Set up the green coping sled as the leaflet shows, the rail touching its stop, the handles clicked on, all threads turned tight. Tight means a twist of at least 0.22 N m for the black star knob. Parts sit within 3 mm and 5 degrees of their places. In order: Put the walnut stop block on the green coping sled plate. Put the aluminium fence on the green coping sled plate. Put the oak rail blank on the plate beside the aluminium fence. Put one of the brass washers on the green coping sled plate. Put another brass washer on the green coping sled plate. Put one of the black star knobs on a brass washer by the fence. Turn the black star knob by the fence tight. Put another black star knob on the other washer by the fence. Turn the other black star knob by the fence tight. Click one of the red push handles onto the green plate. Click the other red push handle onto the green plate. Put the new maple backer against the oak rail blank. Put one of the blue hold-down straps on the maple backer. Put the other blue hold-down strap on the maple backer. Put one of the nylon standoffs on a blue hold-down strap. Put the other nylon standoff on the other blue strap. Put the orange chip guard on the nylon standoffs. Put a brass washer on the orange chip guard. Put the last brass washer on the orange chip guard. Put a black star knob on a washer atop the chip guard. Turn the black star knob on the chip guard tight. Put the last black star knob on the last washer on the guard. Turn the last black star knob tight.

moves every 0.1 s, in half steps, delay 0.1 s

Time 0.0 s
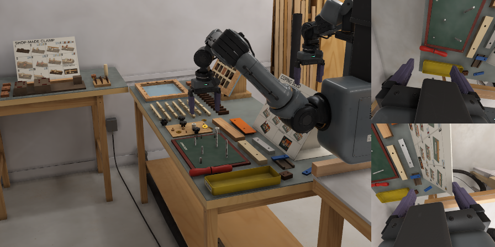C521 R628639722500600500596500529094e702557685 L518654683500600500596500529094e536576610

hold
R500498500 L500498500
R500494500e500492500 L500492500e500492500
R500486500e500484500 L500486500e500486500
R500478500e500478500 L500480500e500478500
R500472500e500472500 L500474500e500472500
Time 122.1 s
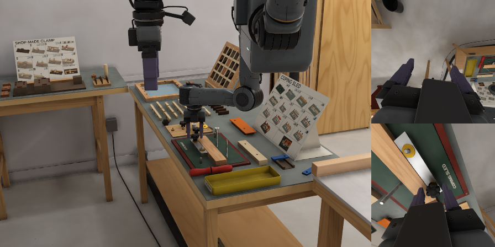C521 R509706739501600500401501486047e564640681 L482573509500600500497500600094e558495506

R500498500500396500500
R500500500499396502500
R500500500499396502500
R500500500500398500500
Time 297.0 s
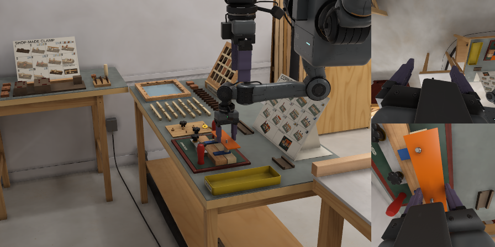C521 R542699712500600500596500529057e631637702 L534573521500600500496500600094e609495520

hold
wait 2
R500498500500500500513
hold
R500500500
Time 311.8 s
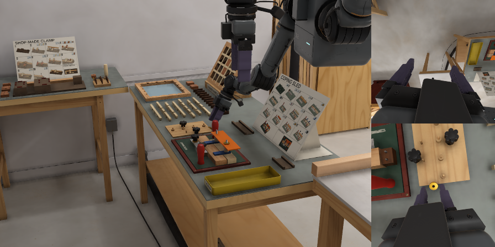C521 R530712793454587484468500595036e582632726 L534573521500600500496500600094e609495520

R490522497
hold
R498502499
R500500500502500501464
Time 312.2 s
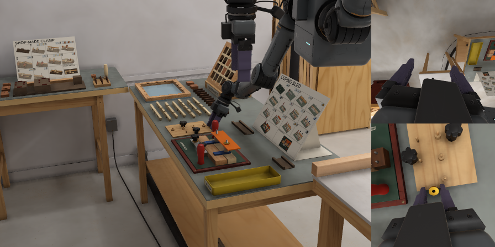C521 R529716793454587484470501595036e583632727 L534573521500600500496500600094e609495520

R500500500
hold
hold
hold
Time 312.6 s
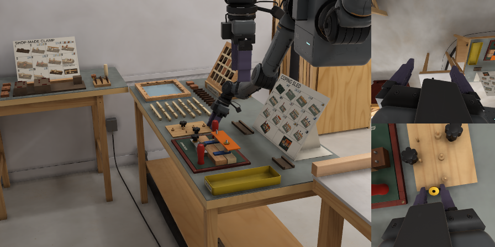C521 R529716793454587485470501595032e583632726 L534573521500600500496500600094e609495520

hold
hold
hold
R500482500
R500460500
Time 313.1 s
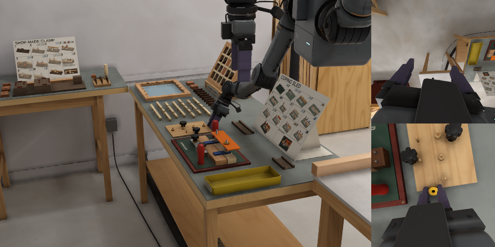C521 R529716793454587485470501595023e582632726 L534573521500600500496500600094e609495520

R498440499
R498428499
R500420496498500499500
R501422487499498495500
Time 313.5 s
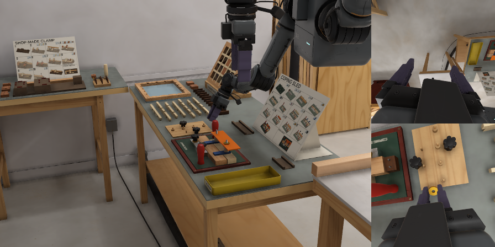C521 R529702793454587485470500595023e576631719 L534573521500600500496500600094e609495520

R500438468505496484500
R500458449508494475500
R503480435508492470500
R503496435511490469500
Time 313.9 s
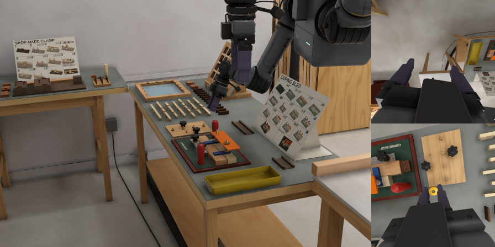C521 R529689785467594488467501594023e578634708 L534573521500600500496500600094e609494520

R502504432513490470500
R502506429512490472500
R500506421511490474500
R499504414509490477500
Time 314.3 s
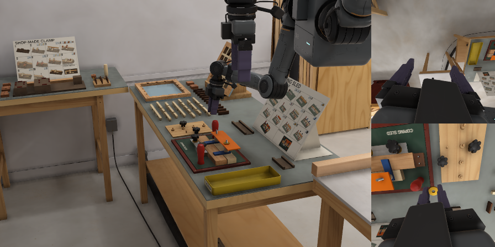C521 R530690769490599496460500592023e594638704 L534573521500600500496500600094e609494520

R497504406506488485500
R496504403502488492500
R494506402499488497500
R493504408500488500500
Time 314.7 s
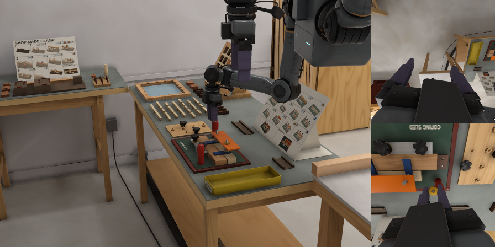C521 R529691748500600500452500588023e603640699 L534573521500600500496500600094e609494520

R496502428499490502500
R497502454497494501500
R497502477
hold
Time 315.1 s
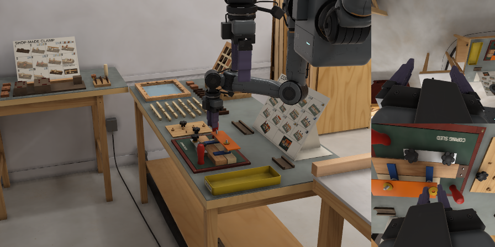C521 R528691734500600500447500585023e607639696 L534573521500600500496500600094e609495520

hold
hold
hold
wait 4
R515502497
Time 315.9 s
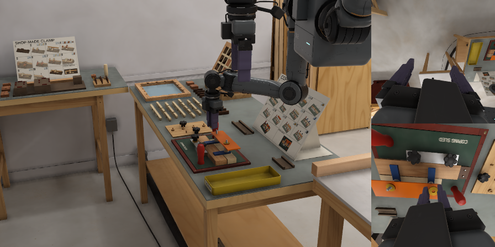C521 R528691734500600500447500585023e607639696 L534573521500600500496500600094e609495520

R526506494
R523514497
R507516500
R503516499
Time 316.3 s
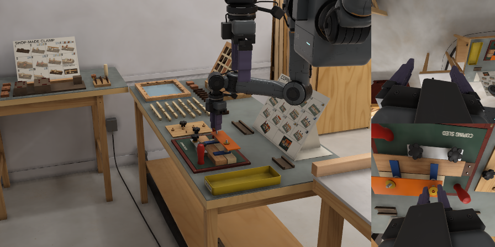C521 R532694733500600500447500585023e611639695 L534573521500600500496500600094e609495520

R503514499
R500510500
hold
hold
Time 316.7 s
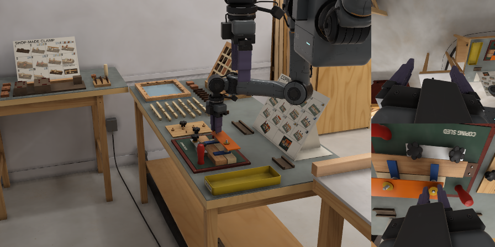C521 R532696733500600500447500585023e612639696 L534573521500600500496500600094e609495520

hold
R500506500
R500512500
R500512500
R500510500
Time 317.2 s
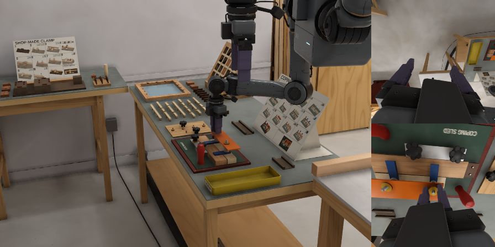C521 R532698733500600500447500585023e612640697 L534573521500600500496500600094e609495520

R500508500
hold
R500500500
hold
R500500500502498501515
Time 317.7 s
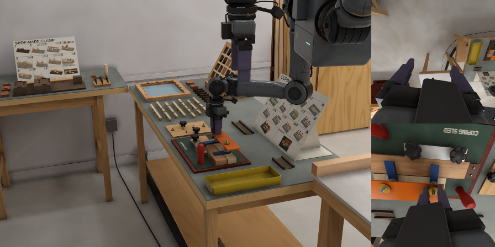C521 R532699733500600500447500585023e613640698 L534573521500600500496500600094e609495520

hold
R500500500500500500500
R500500500
R500498500
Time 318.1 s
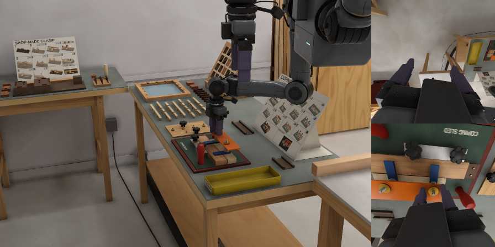C521 R532699733500600500447500585038e613640698 L534573521500600500496500600094e609495520

R500486500
R500472500
R500468500
R500470500
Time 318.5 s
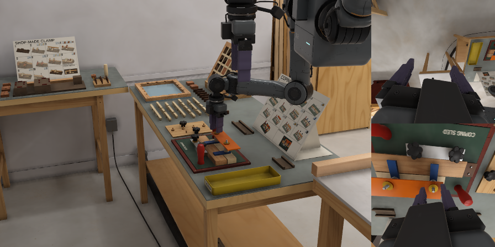C521 R532694733499600500447500585038e612639695 L534573521500600500496500600094e609495520

R500480500
hold
hold
hold
B503501500
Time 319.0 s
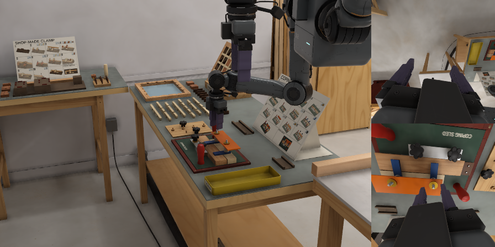C521 R532691733500600500447500585038e611639693 L534573521500600500496500600094e609495520

B513504499
B527507499
B540510499
B549512499
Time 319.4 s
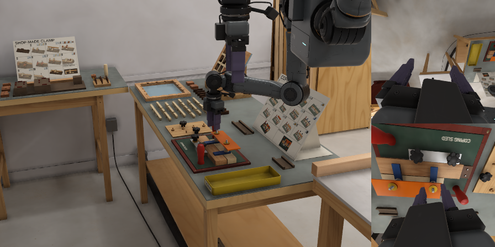C521 R525691731500600500447500585038e601639690 L526573519500600500496500600094e599495517

B555514499
B557514499
B556514499
B550512498
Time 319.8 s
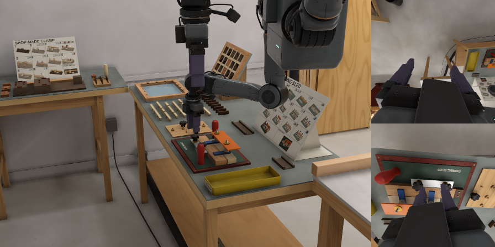C521 R501691724499600500447500585038e576639683 L501573512500600500496500600094e573495510

B541510499
B530507499
B517504500
hold
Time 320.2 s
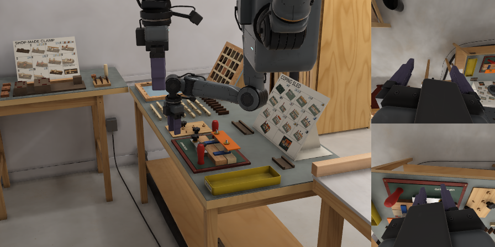C521 R484691720499600500447500585038e562639679 L484573508500600500497500600094e559494506

hold
hold
hold
hold
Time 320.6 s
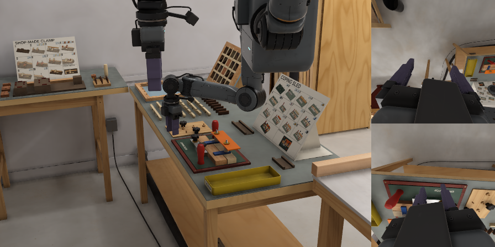C521 R484691720500600500447500585038e562639679 L484573508500600500496500600094e560495506

hold
R503504520500508500520
R505506540500518500500
R508508560500526500500
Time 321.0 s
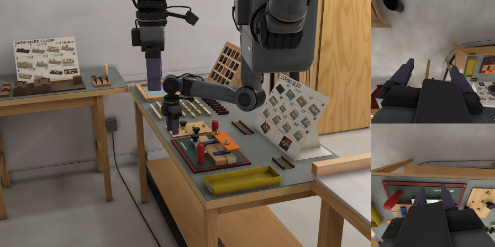C521 R485692724500600500453500588038e561639681 L484573508500600500497500600094e559495506

R510512572500532500500
R510514579500536500500
R510512579500536500500
R510512579502536501500
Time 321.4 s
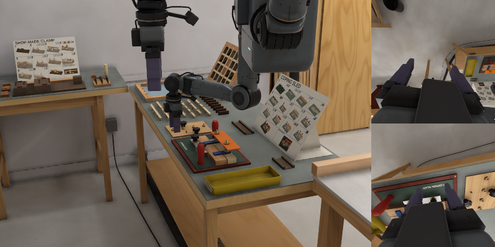C521 R487695741500600499478500597058e557640687 L484573508500600500497500600094e559495506

R512512580502536501500
R513512579500536500500
R510512579500536500500
R510514579500534500500
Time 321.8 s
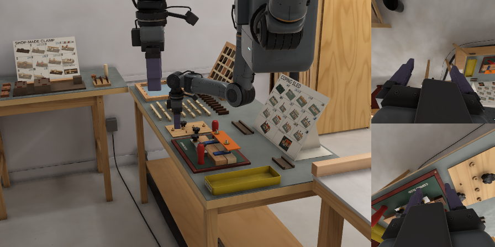C521 R489698758499600499506501600058e552639696 L484573508500600500497500600094e559495506

R511514578500534500500
R509512577502536501500
R511512578503536499500
R510512579501536498500
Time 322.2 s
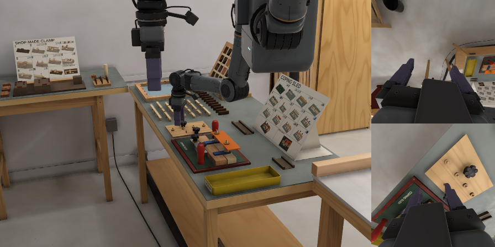C521 R492701776500600500533500595058e548637707 L484573508500600500497500600094e559495506

R510512579500534500500
R510512579502534501500
R510512575502534501500
R509508561500528500500
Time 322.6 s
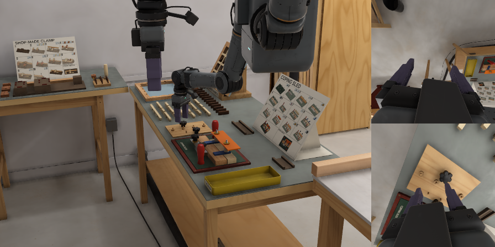C521 R494704793499600500557500582058e543632720 L484573508500600500497500600094e559495506

R506506542500520500500
R502504524502512501500
R501502510
hold
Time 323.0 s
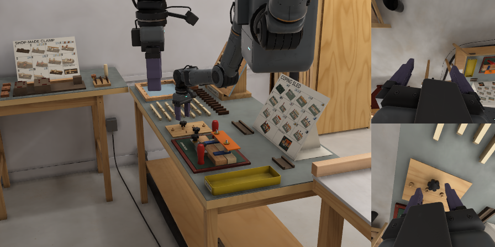C521 R494705800499600500565501576058e541629725 L484573508500600500496500600094e559495506

hold
hold
R501520498501502498500
R503538499
R503538499
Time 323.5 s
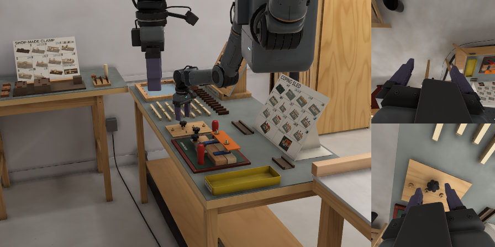C521 R495708800500600500565500576058e541629726 L484573508500600500497500600094e559495506

R500528500
R500516500
hold
R500500500
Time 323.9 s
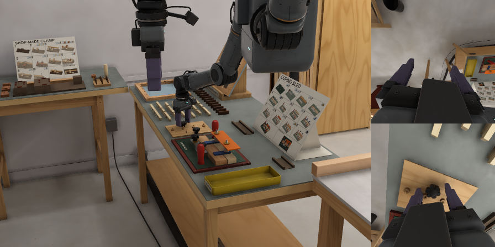C521 R495713800500600501565500576058e540628727 L484573508500600500497500600094e559495506

R500500500498500499460
R500500500498500499460
R500498500500500500460
hold
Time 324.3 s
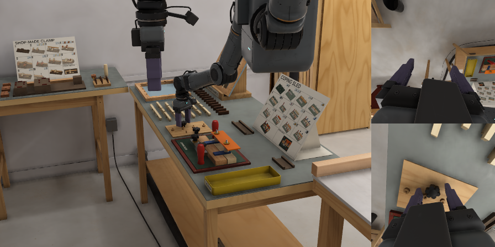C521 R495713800500600500565500576058e540627728 L484573508500600500497500600094e559495506

hold
R500500500500500500460
R500500500500500500466
hold
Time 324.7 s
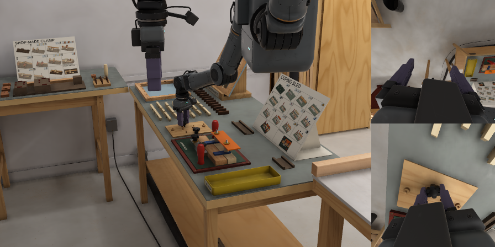C521 R495713800500600500565500576034e540628727 L484573508500600500497500600094e559495506

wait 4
R500482500
R500462500
R500454500
R500458500
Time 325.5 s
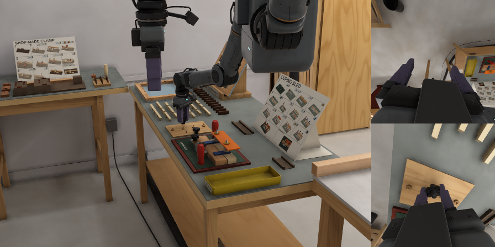C521 R495706800500600500565500576034e541629725 L484573508500600500496500600094e559495506

R500476500
hold
hold
hold
hold
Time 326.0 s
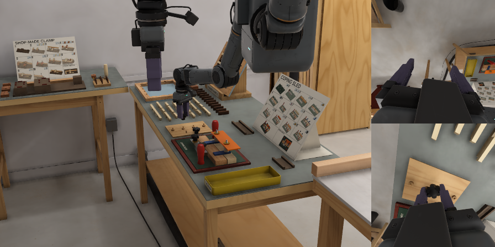C521 R495703800500600500565500576034e542629725 L484573508500600500497500600094e559495506

hold
R499500502
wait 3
B499500499
B499500492
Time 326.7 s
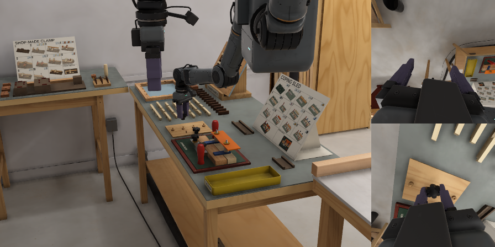C521 R495703800500600500566500576034e542629725 L484573508500600500497500600094e559495506

B500500480
B501500465
B500500452
B500500442
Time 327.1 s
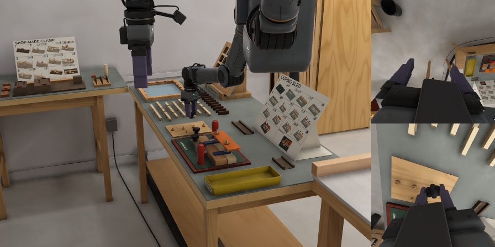C521 R512703807500600500573500569034e551629727 L473573517500600500507500600094e547495508

B500500435
B500500431
B500500429
B500500431
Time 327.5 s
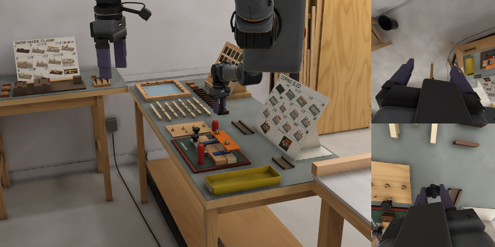C521 R552703816500600500586500552034e573629730 L452573541500600500527500596094e523494516

B500501436
B499501444
B499500454
B500500467
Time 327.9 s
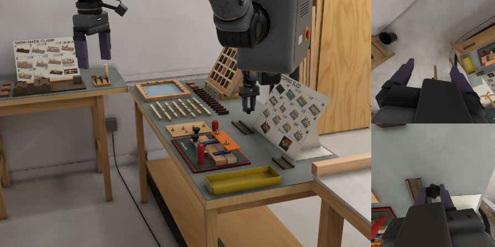C521 R586703816500600500593500536034e591629728 L439573563500600500544500590094e504494526

B501500481
hold
hold
hold
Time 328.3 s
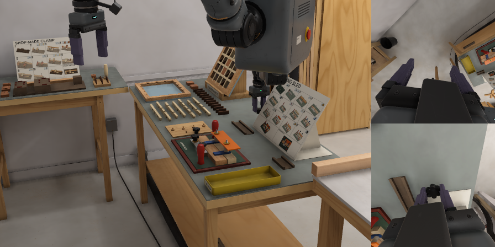C521 R591703816500600500594500533034e594629727 L436573568500600500547500588094e500494529

hold
hold
R500478498
R494458494
R476456470500494500500
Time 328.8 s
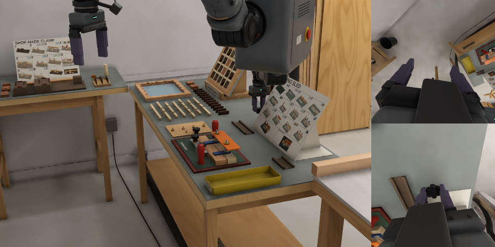C521 R591700815500600500594500533034e594630725 L436573568500600500547500588094e501495529

R456462442498488500500
R444478422498486500500
R438490416500486500500
R434496412498486500500
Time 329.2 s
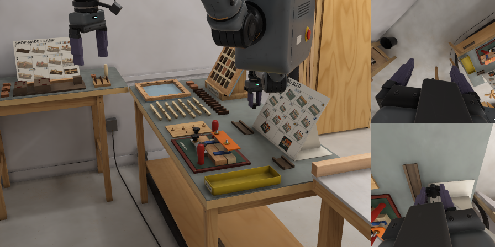C521 R581693802500600501591499541034e591636710 L436573568500600500547500588094e501495529

R434498414498484500500
R434496416498484500500
R436496414500484500500
R436496414500484500500
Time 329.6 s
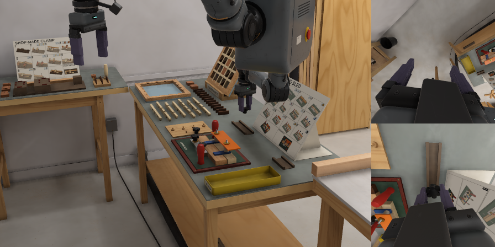C521 R567692783501600500586499551034e590639694 L436573568500600500547500588094e500494529

R436496414498484502500
R434494416498484502500
R434494414500486500500
R438496414500486500500
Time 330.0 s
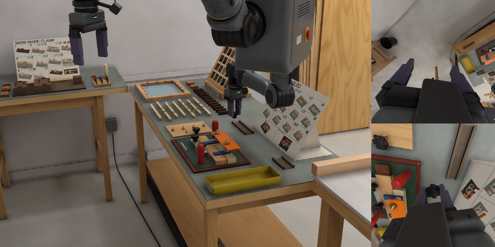C521 R552690764500600500579499561034e594640682 L436573568500600500547500588094e500494529

R438496414498484500500
R434496416498484500500
R438494420498486502500
R452496436498488502500
